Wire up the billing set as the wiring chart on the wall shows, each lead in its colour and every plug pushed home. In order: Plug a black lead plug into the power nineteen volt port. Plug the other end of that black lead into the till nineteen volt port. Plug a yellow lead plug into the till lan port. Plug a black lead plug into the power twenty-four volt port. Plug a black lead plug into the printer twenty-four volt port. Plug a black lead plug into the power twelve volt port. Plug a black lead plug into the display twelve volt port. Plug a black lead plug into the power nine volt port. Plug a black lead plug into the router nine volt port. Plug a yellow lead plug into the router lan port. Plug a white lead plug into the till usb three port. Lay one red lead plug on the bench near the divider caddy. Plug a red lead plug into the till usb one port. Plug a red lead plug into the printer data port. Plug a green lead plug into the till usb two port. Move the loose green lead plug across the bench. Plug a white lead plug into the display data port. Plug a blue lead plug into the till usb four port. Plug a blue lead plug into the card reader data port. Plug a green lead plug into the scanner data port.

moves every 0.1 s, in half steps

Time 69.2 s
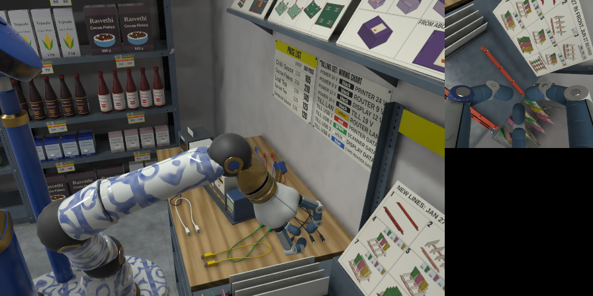C527 R540622385558581509554470421019t500483633i515509632m485509633e429602375

R500550500e497544496
R500548500e497542496
R500542500e498540499
R500538500e500540500
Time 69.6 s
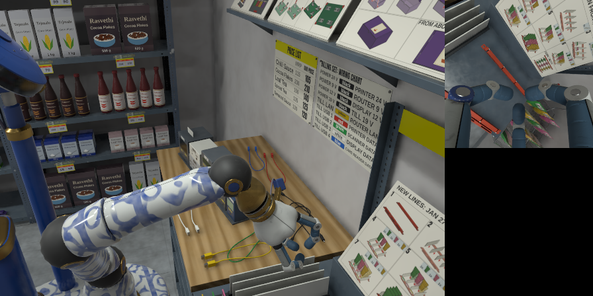C527 R540631385558581509554470422019t500483633i515509632m485509633e428611374

R500538500e500540500
R500536500e500538500
R500536500e500538500
R500538500e500540500
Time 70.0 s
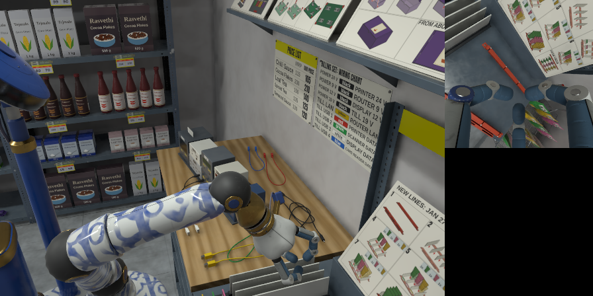C527 R540641385558581509554470422019t500483633i515509632m485509633e429620374

R500538500e500540500
R500540500e500540500
R500540500e500540500
R500540500e500540500
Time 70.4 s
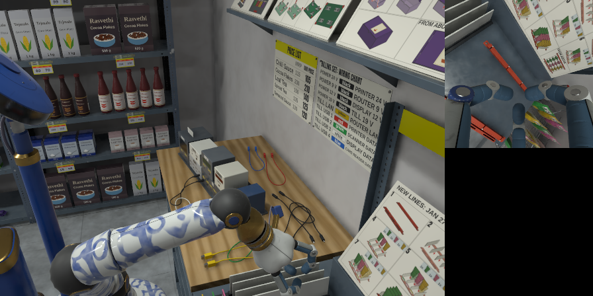C527 R540650385558581509554470421019t500483633i515509632m485509633e429629374

R500538500e499540502
R500538500e499540502
R500540500e500540500
R500540500e500540500
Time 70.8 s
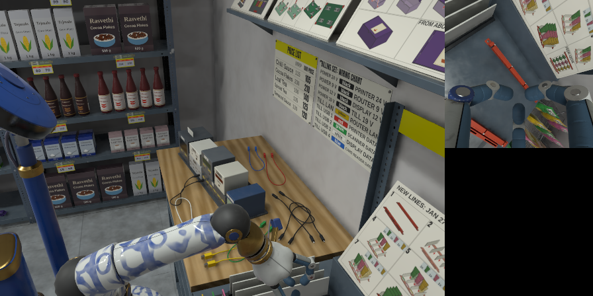C527 R540658385558581509554470422019t500483633i515509632m485509633e429638374

R500540500e500542500
R499540502e500542500
R499540502e500542500
R500540500e500542500
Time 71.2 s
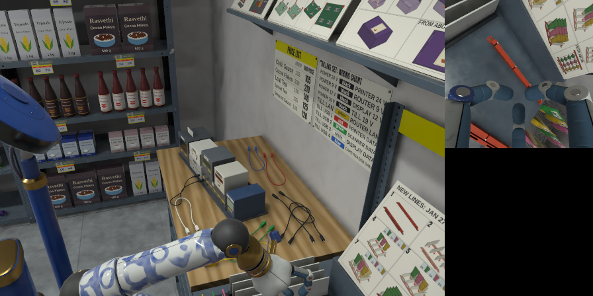C527 R540667385558581509554470421019t500483633i515509632m485509633e429647374

R500540500e502540501
R500534500e501538503
R500524500e503534504
R500514500e504522502
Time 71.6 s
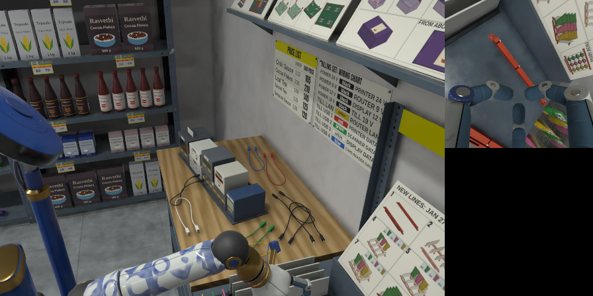C527 R540674385558581509554470421019t500483633i515509632m485509633e429655375

R500506500
hold
hold
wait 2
R502504501499500502500
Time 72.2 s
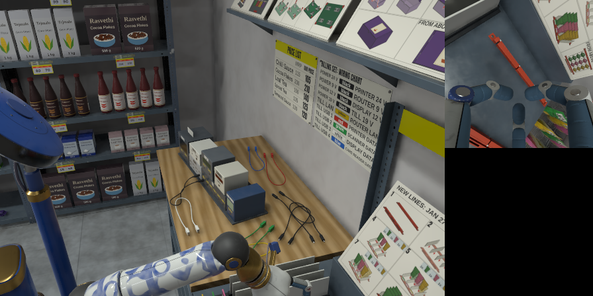C527 R540675385558581509554470422019t500483633i515509632m485509633e429656375

R505508504496500503500
R510516511493500506500
R512522517489500508500e518488522
R515528520486500511500e521484530
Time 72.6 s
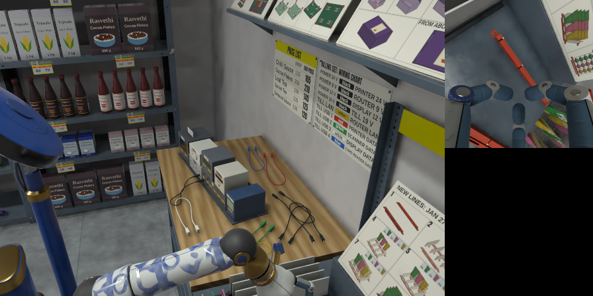C527 R542679388554584504556468423019t500483633i515509632m485509633e432655377

R516530523481500511500e525484536
R517532526479500512500e528482544
R514530526474502512500e528478553
R511524527470502512500e527476561
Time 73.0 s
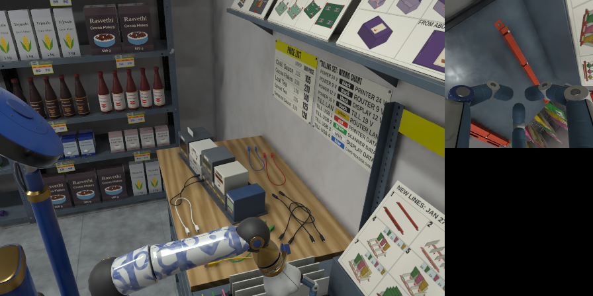C527 R545686393545588489559461429019t500483633i515509632m485509633e438651387

R506516525466504511500e521476567
R502504523463504509500e515476576
R497486521462506506500e506474582
R489464519461506499500e491476584
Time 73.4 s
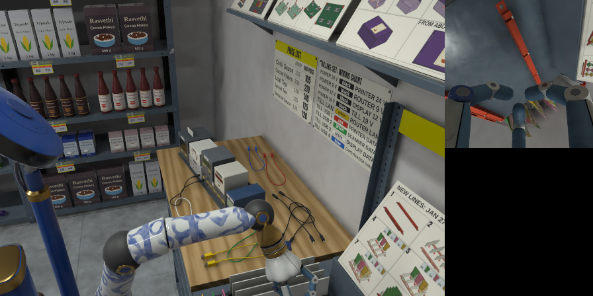C527 R545685397539584463559446440019t500483633i515509632m485509633e442646403

R479444517459508494500e476478584
R467422513460510490500e465480583
R458400509461512484500e451482576
R452378499460512472500e435484564
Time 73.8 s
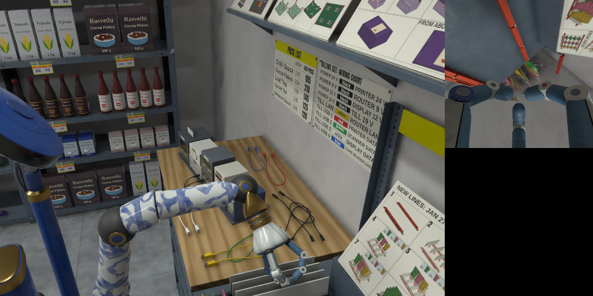C527 R538665398543565437549425456019t500483633i515509632m485509632e434641421

R461352480455508455500e422488549
R494338462448494436500e423494532
R533356471446474435500e440500516
R560400504450456450500e459500507
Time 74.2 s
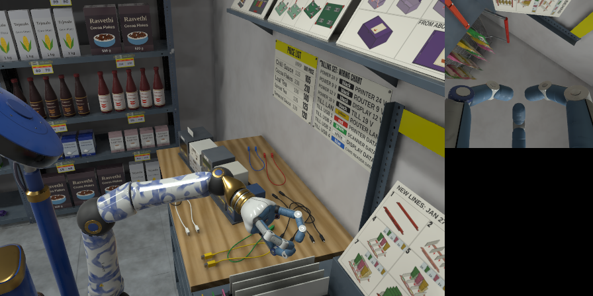C527 R538635392564521427516402486019t500483633i515509633m485509632e419640428

R572450540455442468500e471500504
R570500568459434488500e478500501
R559552587465428508500
R541596601472426527500
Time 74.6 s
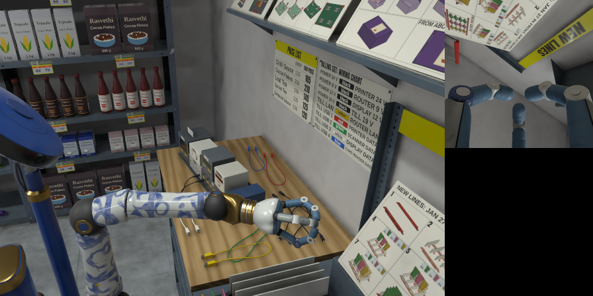C527 R555634409595497468505403522019t500483633i515509633m485509632e414640428

R517632610473428543500
R492654620468428554500
R465662627459424558500e496500494
R436656636449416558500e501500487
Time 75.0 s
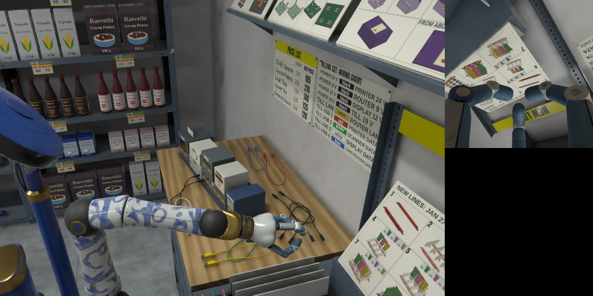C527 R553663433595527511519414548019t500483633i515509633m485509633e411640428

R413638647437404550500e509500486
R394614651430394536500e515498487
R382590639432386523500e520498490
R379568618439384513500e524498491
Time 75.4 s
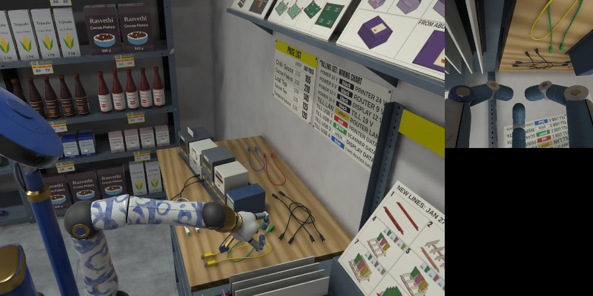C527 R526690469553569549475457587019t500483633i515509633m485509633e412640425

R382554591450390508500e525498494
R386544568460398506500e523500498
R390534550467404504500e522500501
R402526534473414505500e521500503
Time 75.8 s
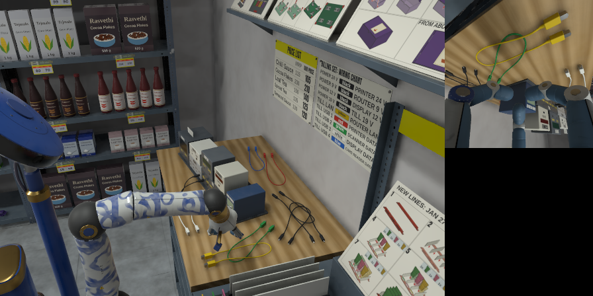C527 R501699482513585551420479556019t500483633i515509633m485509633e415640424

R413522521478422505500e521500503
R426516512482432505500
R440510505487446505500
R453508502490456507500
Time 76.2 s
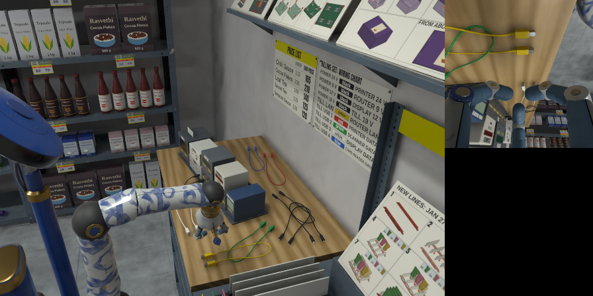C527 R485702484490591540403482517019t500483633i515509633m485509633e418640424

R464506501493466506500
R478504501496478503500
hold
R497500501499496502500
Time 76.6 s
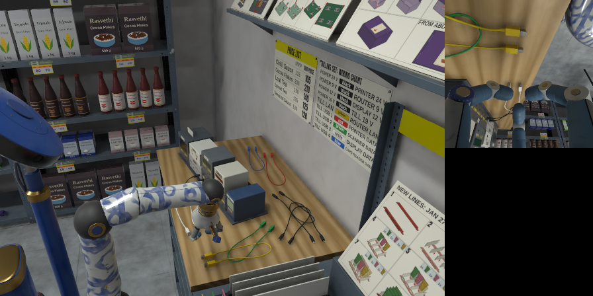C527 R481703484483592537402481504019t500483633i515509633m485509633e418640425

hold
R500500500
hold
R505514503t500496500i503502500m497502500
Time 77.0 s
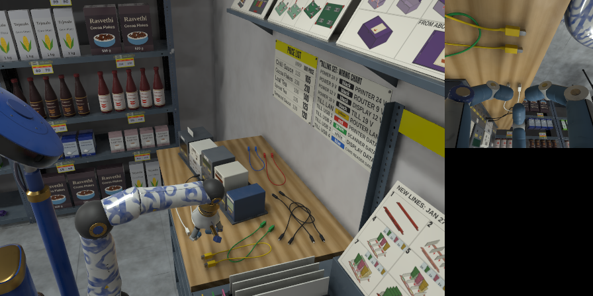C527 R481703484483592536402480504019t500483633i515509633m485509633e419640425

R516544508
R525562512i503501500
R525562512
R520550509500502500500
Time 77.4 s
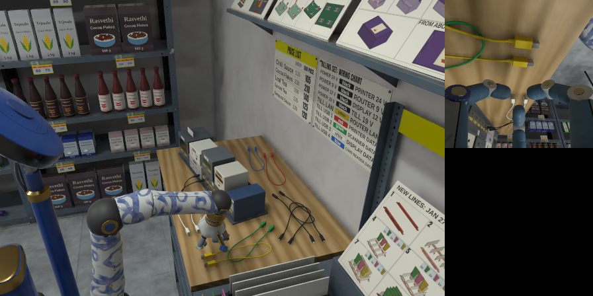C527 R486716487482592536402479504026t500479633i518510633m482510633e425640428

R514538507
R511526505
hold
R500502500
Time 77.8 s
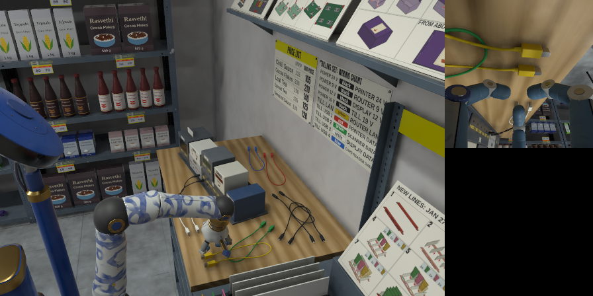C527 R488720487482592536402479504026t500479633i518510633m482511633e429640429

hold
hold
R500502500488508501500t500501500i499500500m501500500
R500506500475516502500
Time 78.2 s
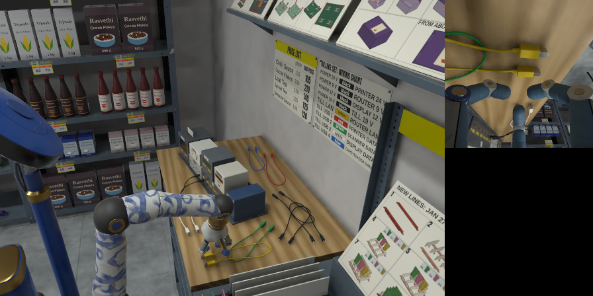C527 R487721487483594531403479510025t500479633i518510633m482511633e429640430

R500510500471520504500
R503508499471520504500
R503508499472520507500
R500508500474520508500
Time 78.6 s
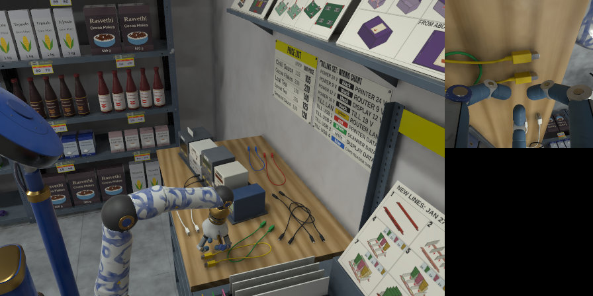C527 R488723487482597514407479529024t500480633i517510633m483511633e433641433

R500510500473520510500
R502508501475520510500
R502508501478518510500
R500508500480518510500
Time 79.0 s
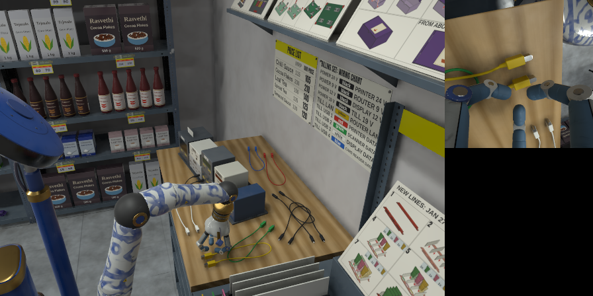C527 R488725486476597499414479546024t500480633i517510633m483511633e439643438

R500508500482516511500
R503506499484516510500
R503506499487514509500
R501506498489512510500e518510524
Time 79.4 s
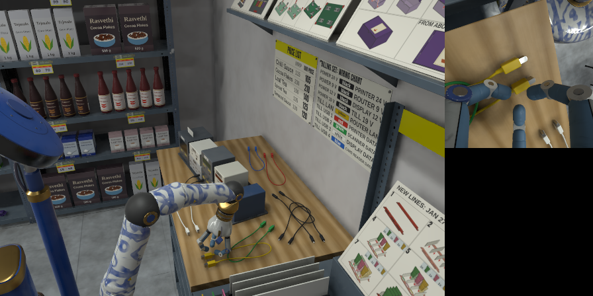C527 R488726486468594491422479558024t500480633i517510633m483511633e445646442

R500508500489512510500
R500510500489512508500
R503512499492510507500
R500514500493508506500
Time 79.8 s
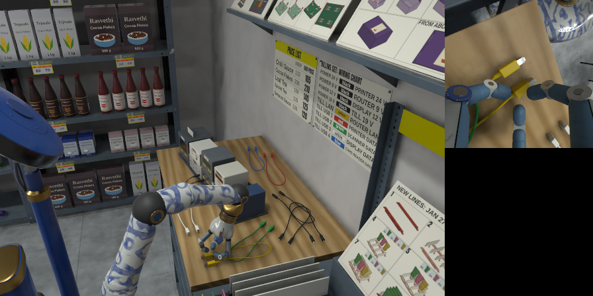C527 R488728486461591488428478566024t500480633i517510633m483511633e449648447

R500518500496506505500
R500520500
R501518498
R500516500498500499500
